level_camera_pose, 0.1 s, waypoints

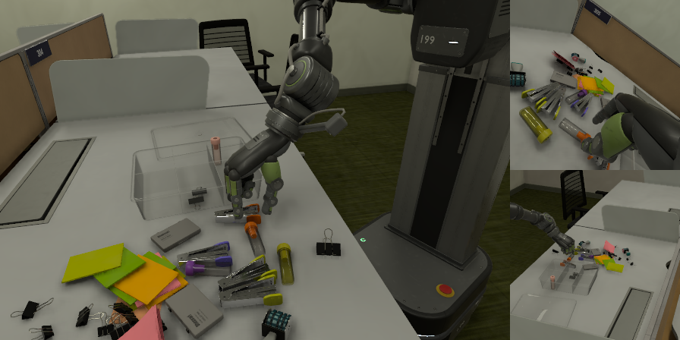R -16 326 452, 3 99 -16, -97 -1 -24, 19, tips 16 27 113, 18 74 113, 6 50 71, -12 46 64, -26 44 58. Camera 381, -2 49 87, 100 3 0
R496582363503599484403499476019t500500500i500500500m500500500r500500500l500500500

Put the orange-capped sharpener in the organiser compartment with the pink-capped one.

R496587361502599483403498476019t501501499i499500500
